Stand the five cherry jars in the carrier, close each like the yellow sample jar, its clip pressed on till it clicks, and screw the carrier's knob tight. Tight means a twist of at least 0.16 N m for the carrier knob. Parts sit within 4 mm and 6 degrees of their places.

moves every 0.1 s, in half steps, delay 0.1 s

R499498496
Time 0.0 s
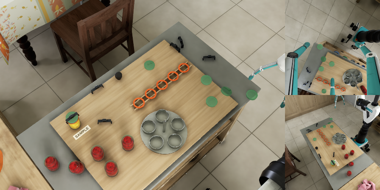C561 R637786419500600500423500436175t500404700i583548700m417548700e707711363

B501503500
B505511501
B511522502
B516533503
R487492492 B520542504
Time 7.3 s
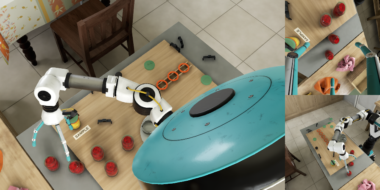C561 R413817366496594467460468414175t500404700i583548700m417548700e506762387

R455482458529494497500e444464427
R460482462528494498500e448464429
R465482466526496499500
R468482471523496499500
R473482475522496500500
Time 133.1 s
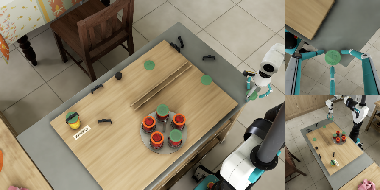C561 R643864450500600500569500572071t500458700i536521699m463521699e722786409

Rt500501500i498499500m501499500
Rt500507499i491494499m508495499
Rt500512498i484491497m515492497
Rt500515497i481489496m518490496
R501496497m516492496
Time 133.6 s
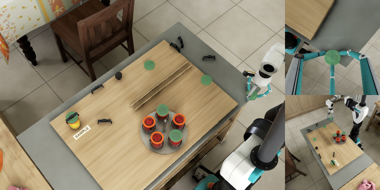C561 R643864450500600500569500572053t500467699i529516699m471516699e722786409

R501486497i484491496
R495472496
R477454487500506500500
R450440476500514500500
R421436461500520500500e469486572
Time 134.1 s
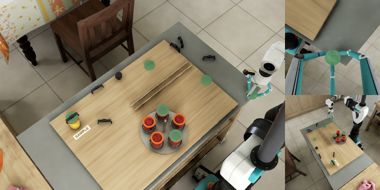C561 R641859449500600500571500571052t500468699i529516699m471516699e722786410

R400440451500526500500e450478598
R388448445500530500500e431468616
R383452444500530500500e414456627
R381456440500532500500
R379456441500532500500
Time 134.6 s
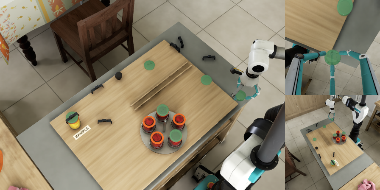C561 R620848440500600501583499556052t500468699i529516699m471516699e710780432

R378458440498532501500
R378460437498532501500e357436606
R378462437498532501500e347432591
R377464438498532501500e341432575
R378466440498532501500
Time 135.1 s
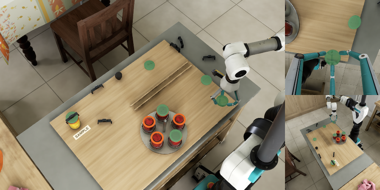C561 R595840428501600500593499536052t500468699i529516699m471516699e680766458

R378468440501532502500
R377470438501532502500i483492496m516492496
R377474438498530501500e340456516
R374478438498530501500e345460503
R377482438499530503500e353466493
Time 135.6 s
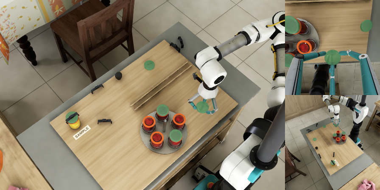C561 R569835417501600500599499514052t500468698i528517699m471516699e643754467

R382492442501530502500e362478484
R391500445501528502500e376484480
R418508456499522503500e411494482
R444512470499516503500
R472510483
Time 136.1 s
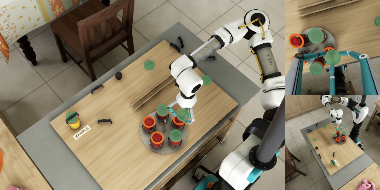C561 R547834406501600500600499495052t500468698i528517699m471516699e613748464

hold
hold
hold
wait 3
R501506497
R501516497
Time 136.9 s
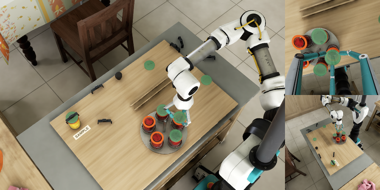C561 R544835405500600500600500492052t500468698i528517699m471516699e609748464

R501524497
R501526497
hold
R501508497
hold
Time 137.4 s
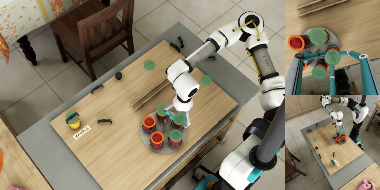C561 R545840405500600500600500492052t500468698i528517699m471516699e609751464

Rt500509498m517493496
hold
hold
Rt500505499i491496498m508496498
R498496497t500500501i499500500m500499500
R498492497t500499500i501500500m499500500
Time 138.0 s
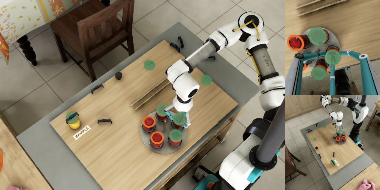C561 R545840405500600500600500492053t500468698i528517699m471517699e609751464

R499488498t500499500i501501500m499501500
R499478498t500498500i501501500m499501500
R498466504t500497500i502501500m498501500
R488456532t500493500i506503500m495503500
R476452564t500494500m495503500
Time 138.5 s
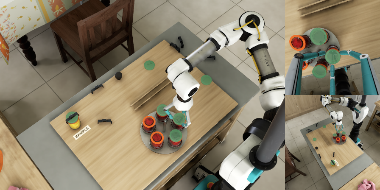C561 R544837405500600500600500492059t500465699i531518699m469518699e609750464

R463464599
R455480619t500498501m498501501e536508510
R449498633
R449510635
R449520635
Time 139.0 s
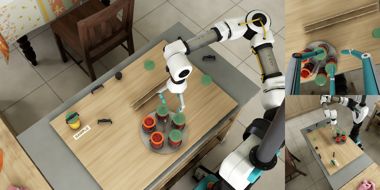C561 R537831425500600499600500492071t500458700i536521699m463521700e616750465

R449526635
R450530634
R450534634e477528501
R450536634503500501500
R449538633
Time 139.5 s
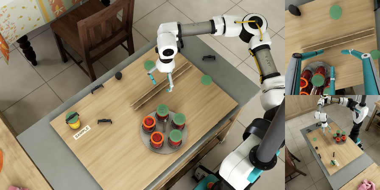C561 R527837454501600499600499492071t500458700i536521699m463521700e614757467

R451542632
R451544629
R454546622
R458544610
R467538584
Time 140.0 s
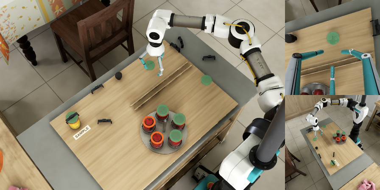C561 R516846481501600499600499492071t500458700i536521699m463521700e603764465

R477528556
R486514529
R493504512
hold
hold
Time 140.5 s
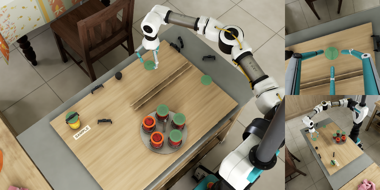C561 R512852494500600499600500492071t500458700i536521699m463521700e595770462

hold
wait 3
R498506497
R495516496
R495532496
R495540496
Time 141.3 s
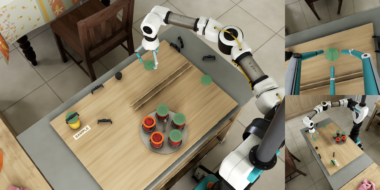C561 R511854494500600500600500492071t500458700i536521699m463521700e595770462

R496540498
R496532498
hold
R501508497
hold
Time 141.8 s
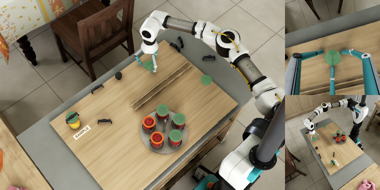C561 R510861494500600500600500492071t500458700i536521699m463521700e593774462

hold
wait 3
Rt500506500i496497501m505497500
Rt500511500i491494501m510494500
Rt500504499i495497499m506497499
Rt500509497i486492497m512493497
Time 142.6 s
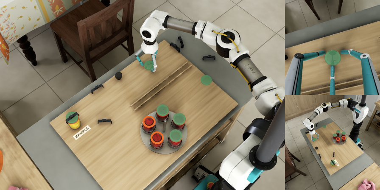C561 R511861494500600500600500492059t500466700i533519700m469517700e593774462

Rt500513497i481489496m517490496
Rt500514497i482490496m517490496
R501492494
R501480490t500512498
R500464471500496500500
R500446442500490500500i483490496m517491496
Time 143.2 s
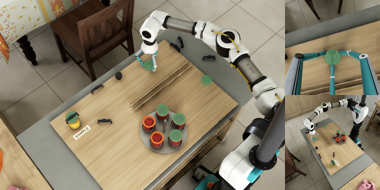C561 R511860494500600500600500492052t500468698i529517699m472516699e593774462

R499438409500486500500
R500434385500482500500
R500436370500480500500e517452503
R500436363499480498500
R500440360499480498500
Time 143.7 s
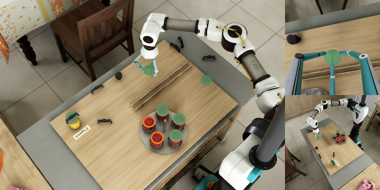C561 R510849477500600501600500502052t500468698i529517699m472516699e598766463

R499444359499480498500
R499448359497478499500
R498450357497478499500
R500454356499480498500m517492496
R499456354500480500500
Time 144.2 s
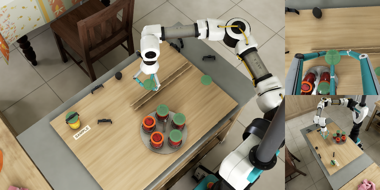C561 R510838448500600500599500517052t500468698i529517699m472516699e597757462

R500464353500480500500
R499472351500480500500e455478472
R500484356499480498500e451484470
R498502364499480498500e446488466
R499516387497484499500e452500472
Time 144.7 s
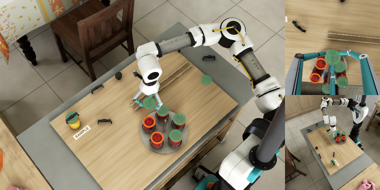C561 R509831418500600501595500531052t500468698i529517699m472517699e589751456

R500524421497488499500e467512483
R500522454498492501500
R502514477
hold
hold
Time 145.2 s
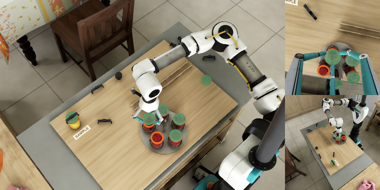C561 R509835403500600500592500539052t500468698i529517699m472517699e582752452

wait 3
Ri481490495m517492496
hold
hold
R501508497
R502516496
R502524496
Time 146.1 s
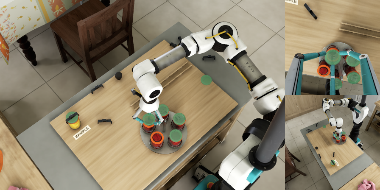C561 R509836402500600500592500540052t500468698i529517699m472517699e582752453

R499524496
R499518496
hold
hold
hold
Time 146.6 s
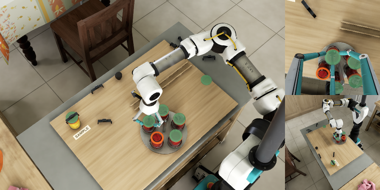C561 R509840402500600500592500539052t500468698i529517699m472517699e581755453

R501498497t500508499i486492497m513494498
R501496497t500503499i495497499m504498499
R501492497t500499500i501500500m499500500
R501488497t500499500i501501500m499501500
R501478497t500498500i501501500m499501500
R501464497t500498500i502501500m498501500
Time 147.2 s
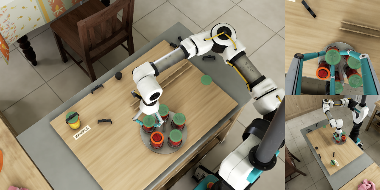C561 R509839402500600500592500540056t500467699i531518699m471518699e581754453

R502436499t500494500i504503500m495503500
R506412506t500493500i505503500m494503500
R532412527
R563432554t500497500
R587464576t500499501e605486550
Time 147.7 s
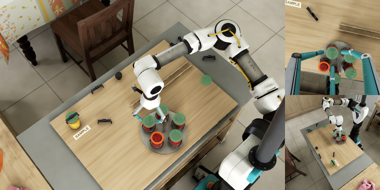C561 R511827403500600500592500539069t500459699i535521699m465521699e585749453

R601490589
R604510591
R604522591501500497500
R604530591m499500501
R603536592e629532531
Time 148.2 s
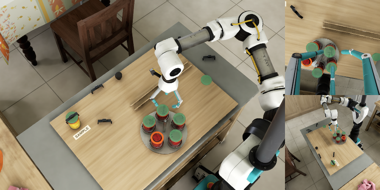C561 R530825421499600500592501540071t500458700i536521699m464521699e609749464

R603538590
R602540588
R602544588
R601546589
R601548589e630538493
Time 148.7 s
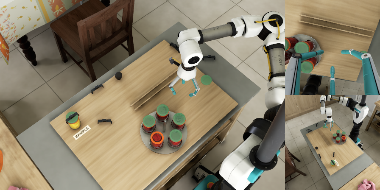C561 R552833441500600500592500540071t500458700i536521699m463521700e636756468

R599548587
R599550587
R598552586
R593552582
R585550573
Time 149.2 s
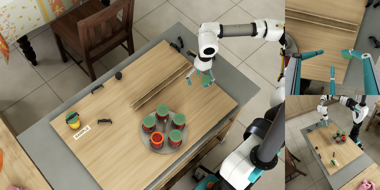C561 R573844460500600500592500540071t500458700i536521699m463521700e661764465

R567540556
R546528539
R525516519
R510506508
hold
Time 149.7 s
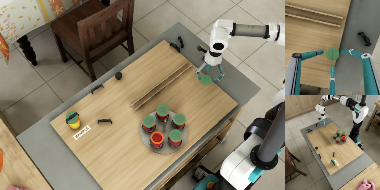C561 R586852471500600500592500540071t500458700i536521699m463521700e673769461

hold
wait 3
R498506497
R497516495
R496530493
R496538493
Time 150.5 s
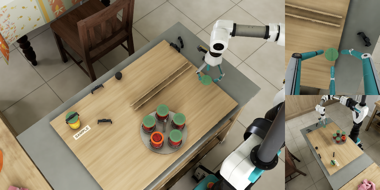C561 R586853471500600500592500540071t500458700i536521699m463521700e673770461

R497538495e497506502
R498532497
R498520497
hold
hold
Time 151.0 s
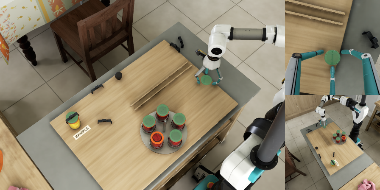C561 R585861471500600500592500539071t500458700i536521699m463521700e672771462

hold
hold
Rm500499500
hold
R501500497
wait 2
Rt500506500i496497500m505497500
Rt500511500i491494500m509494500
Rt500504499i496497499m505496499
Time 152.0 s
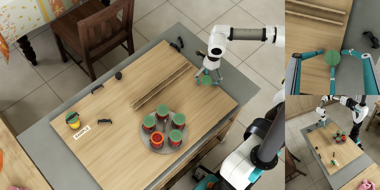C561 R585861471500600500592500540070t500459700i535521699m464521699e672771462

Rt500509498i488493498m513492498
Rt500509498i489494498m512493498
Rt500509499i488493498m513493498
R498492497t500510498i487493497m514492497
R498480497t500510498i485492496m516491496
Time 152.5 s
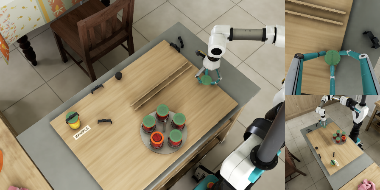C561 R585861471500600500592500540053t500468699i528516699m471517699e672771462

R489458483t500512498i484491496m517491496
R476434463i483491496
R457420440
R442416421e451464516
R430420407
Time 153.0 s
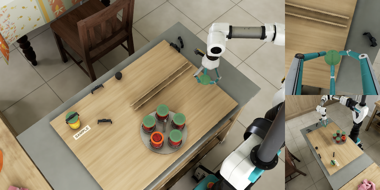C561 R581851465500600500592500540052t500468699i528516699m471517699e670769463

R427424398
R422430394
R422434391
R419440390e395458512
R420444388e391454506
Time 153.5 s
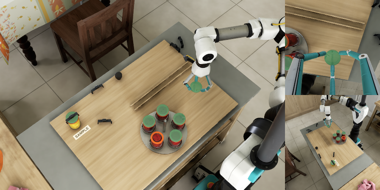C561 R565836445500600500592499540052t500468699i528516699m471517699e652760467

R418446389i483492496m517490496e384452499
R417448387
R418454384
R418458384
R417460383e376464470
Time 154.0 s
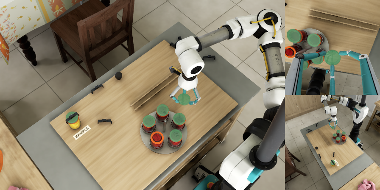C561 R548826422501600501592499540052t500468699i528516699m471517699e626750467

R415464384e374466459
R414472382e376466451
R414478382
R415492381
R417508383
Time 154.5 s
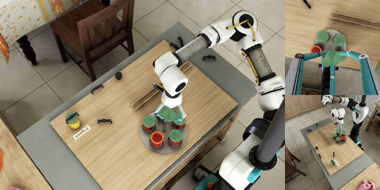C561 R530820398501600500592499539052t500468699i528516699m471517699e598742458

R429536401m519490496
R452570431
R476582463
R492574484
R498548494
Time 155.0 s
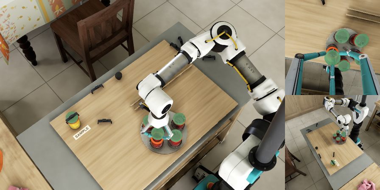C561 R518831383501600500592499539052t500468699i528516699m471517700e578745447

R499524496
hold
R501502497
hold
hold
hold
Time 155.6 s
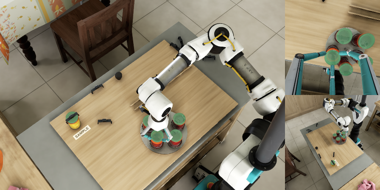C561 R518835383500600500592500540052t500468699i528516699m471517700e576749448

hold
R501508497i483491496m519491495
R501516497e501502502
R502524496e498508501
R499524496
R501518497
